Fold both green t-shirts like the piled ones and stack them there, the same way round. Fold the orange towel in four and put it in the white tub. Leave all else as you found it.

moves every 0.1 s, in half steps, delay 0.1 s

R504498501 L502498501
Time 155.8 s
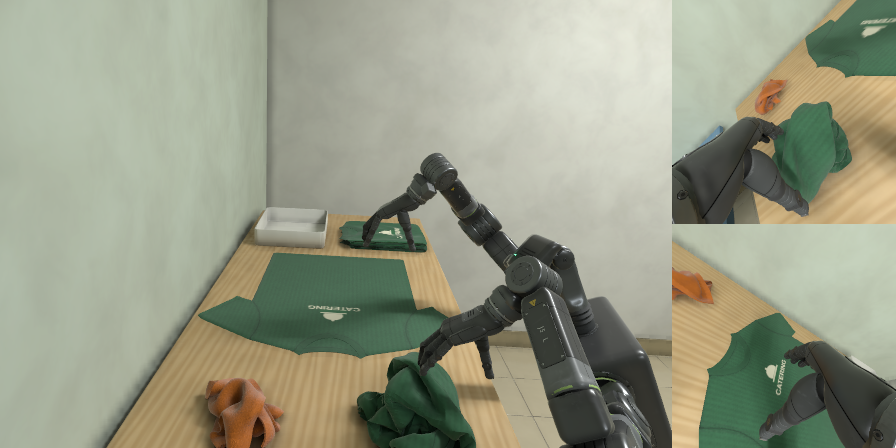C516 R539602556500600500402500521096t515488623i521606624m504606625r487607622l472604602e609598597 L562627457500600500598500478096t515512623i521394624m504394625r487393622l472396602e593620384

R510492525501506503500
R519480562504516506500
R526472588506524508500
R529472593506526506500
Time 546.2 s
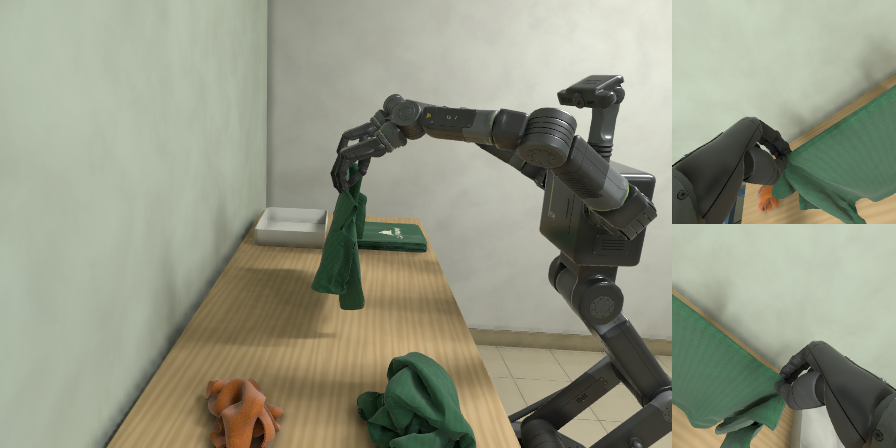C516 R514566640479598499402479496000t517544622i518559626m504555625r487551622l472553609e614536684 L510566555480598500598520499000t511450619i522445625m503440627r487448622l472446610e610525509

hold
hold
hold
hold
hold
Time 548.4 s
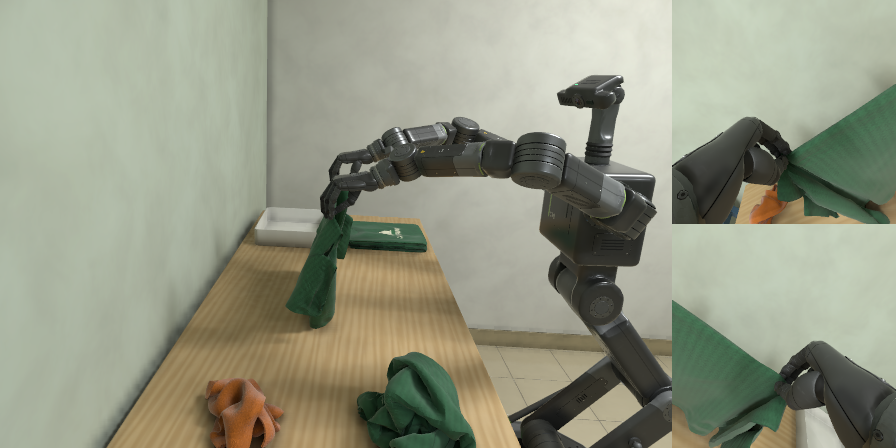C516 R508585640462592500408462499000t517544622i518559626m504556625r487551622l472553609e613545687 L504585555462593501593538498000t511450619i522445625m503440627r487448622l472446610e605537504

R565556497499500491500 L565556497499500491500e512504472
R565554497501500492500 L565552495499500491500e511504474
R565554497501500492500 L565552497501500492500e511514470
R563552497501500492500 L563556497501500492500e506534464
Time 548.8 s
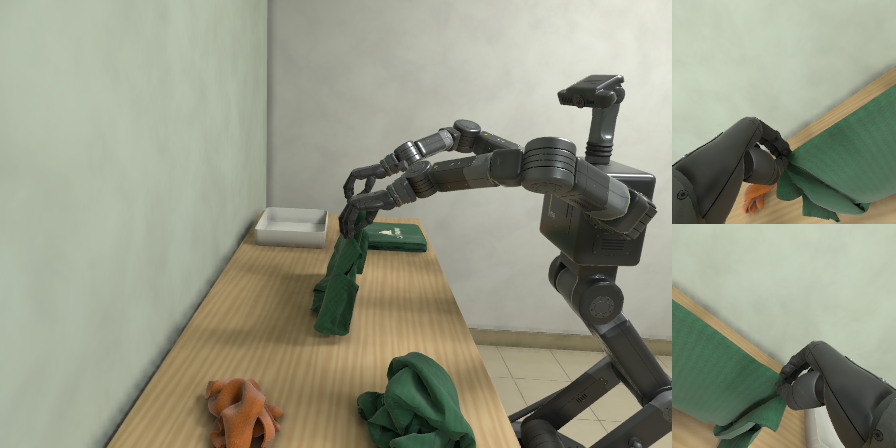C516 R521597640467595500405467500000t517544622i518559626m504556625r487551622l472553609e616547694 L517597554468595501595532498000t511450619i522445625m503440627r487448622l472446610e608538498

R563554497501500490500 L563556497499500491500
R562554498500500489500 L563554495499500491500
R565556497499500491500e512514519 L565554495499500491500
R565554497501500492500 L565554497501500492500
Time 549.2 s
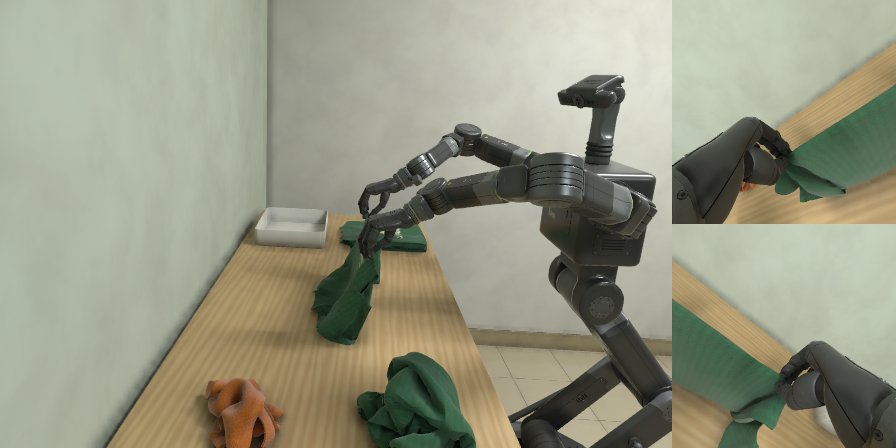C516 R534609639474596500404474500000t517544622i518559626m504556625r487551622l472553609e619551699 L530609554473596500596527498000t511450619i522445625m503440627r487448622l472446610e609544491

R565554497501500492500 L565554497501500492500
R562556498501500492500 L563556497499500491500
R560552498501500492500 L560552498499500491500e501516490
R558548497501500492500 L556548496501500492500e503514491
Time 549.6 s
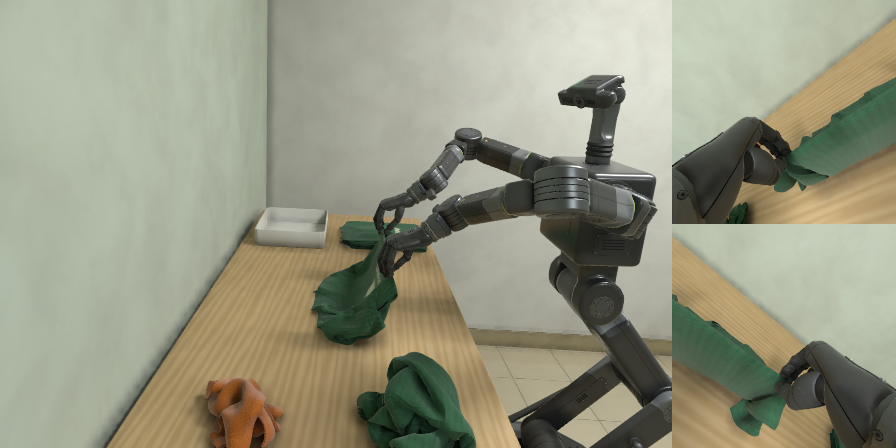C516 R547621638479598500402479500000t517544622i518559626m504556625r487551622l472553609e622555703 L543621553479598500598521499000t511450619i522445625m503440627r487448622l472446610e611549487

R556546496500500494500 L556546496500500494500e502528488
R556548498500500494500 L556550496500500494500e505546480
R554544498500500494500e507522509 L556546498500500494500e505540480
R556550498501500492500e502520505 L556548496501500492500
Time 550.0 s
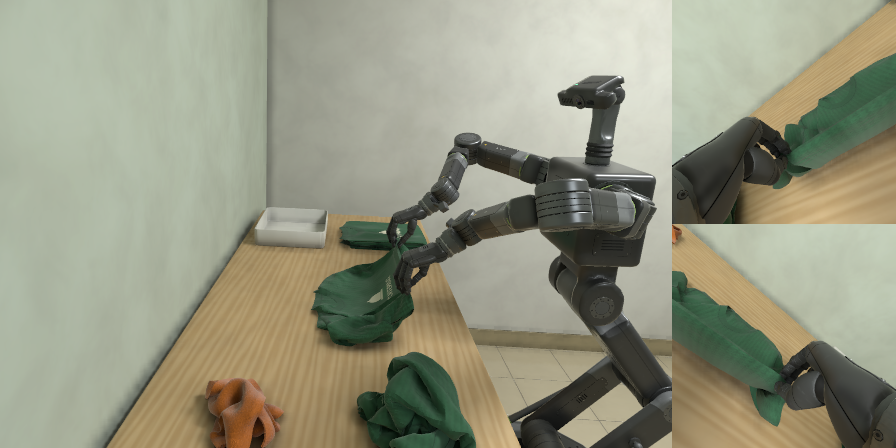C516 R559632638484599500401484500000t517544622i518559626m504555625r487551622l472553609e623560705 L555632552483599500599517499000t511449619i522445625m503440627r487448622l472446610e611554484

R554542498500500494500e504518506 L554540498500500494500
R558550499500500494500e502524505 L556550496498500493500
R556548498500500494500 L556548496500500494500
R556550496500500494500 L558550497500500494500e505546487
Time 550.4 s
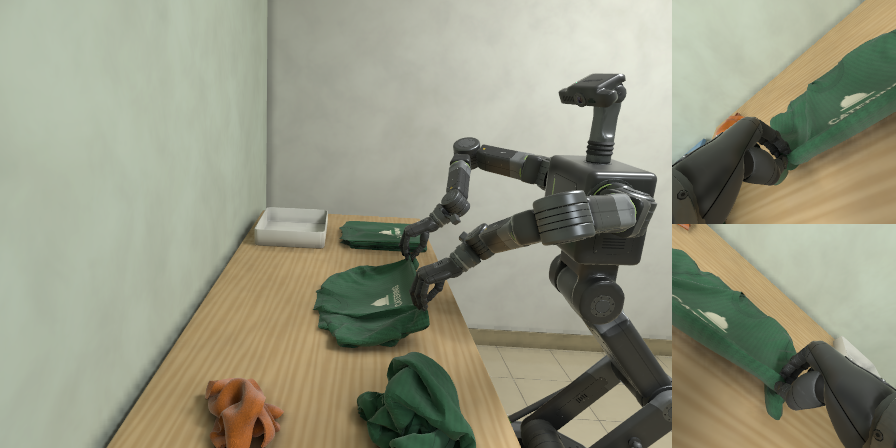C516 R571642637488599500401488500000t517544622i518559626m504555625r487551622l472553609e624564707 L566642552488599500599512499000t511449619i522445625m503440627r487448622l472446610e612560482

R554544496500500494500 L554544498500500494500e509554486
R556546496500500494500 L556548496500500494500e508548490
R549540498500500494500 L550540496500500494500
R547540499500500494500 L546540497500500494500
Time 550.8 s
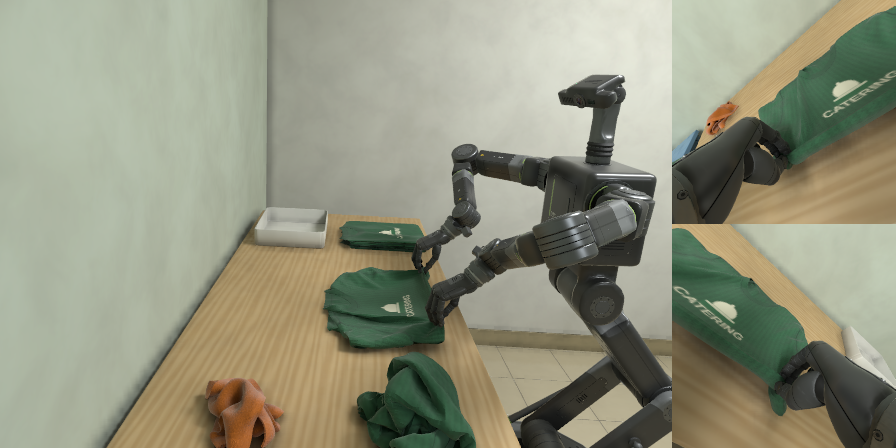C516 R582652637492600500400492500000t517544622i518559626m504555625r487551622l472553609e624570707 L578652551493600500600507499000t511449619i522445625m503440627r487448622l472446610e613570480

R542536500500500494500 L543536498500500494500
R539534499500500494500 L539534499500500494500
R526520498499500496500 L524520498e506522496
R511506500 Le506514496
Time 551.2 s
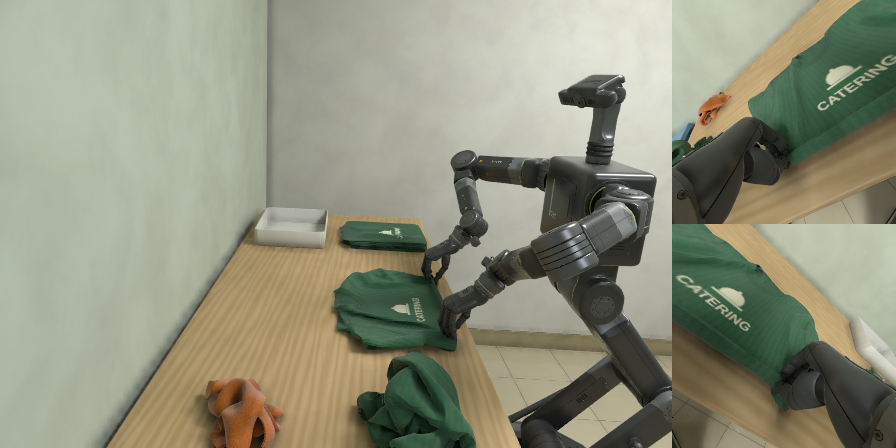C516 R590660636497600500400497500000t517544622i518559626m504555625r487551622l472553609e624576707 L586660551497600500600503499000t511449619i522445625m503440627r487448622l472446610e613576480

hold
hold
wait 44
R503500499 L504500499
R504500499t502526486i502479491m500492496r500501500l500501500 L506500500t507482490i498515493m501513494r500499500l500499500
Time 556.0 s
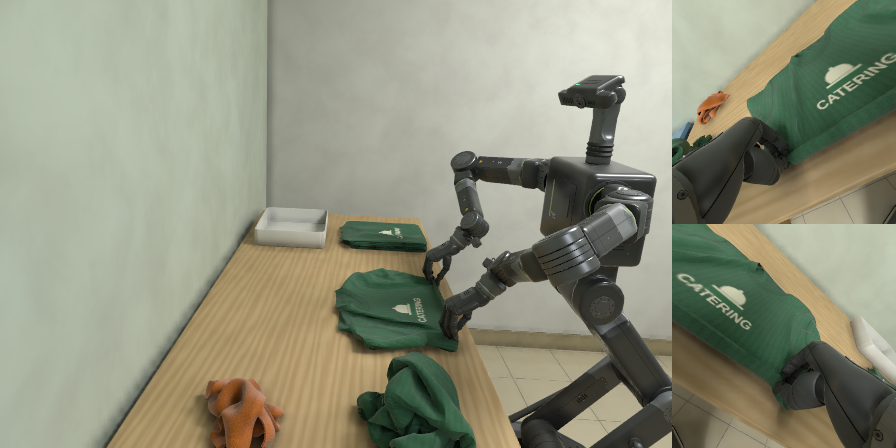C516 R591660636497600500400497500000t517544622i518559626m504555625r487551622l472553609e625577707 L586660551497600500600503499000t511449619i522445625m503440627r487448622l472446610e614578479

R506500500t499509496i502490496m500498498r500506500l500505501 L506500500t505499500i499505498m501507497r500495500l500495500
R508500501t497495501i501497499m500502500r500507500l499506500 L506498500t504512504i499498500m501503498r500493500l501494500
Rt495487502i497504499m500507500r501508499l502507500 L506498500t504520505i499492501m501497498r500489500l500490500
R506500500t495490502i498500499m500503501r500504500l501504500 L507500498t505518505i499496501m500501498r500496500l500496500
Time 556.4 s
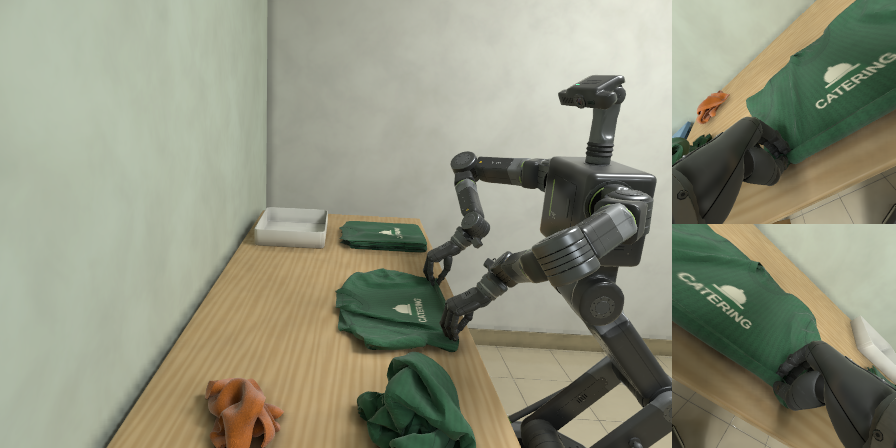C516 R592660636497600500400497500000t519543623i522559626m504557625r487555621l472557609e625578707 L587660551497600500600503499000t511451620i522444625m504440627r487445622l472443609e614578479

R506500500t497486501i499506499m500508500r500508500l500508500 Lt503517502i499492500m500494499r500493500l500493500
R506500500t499496500i500502500m500502500r500504501l499504500 L504498499t500505500i500498500m500498500r500498500l500497500
R504498499t501494500i501507500m500506500r500508500l500508500 L506498500t499506500i500493500m500493501r500493500l500492500
R504494499500498500500t501500500i501503500m500501500r500503500l500503500 L506494500500502500500t499500500i500498500m500497501r500497500l500497500
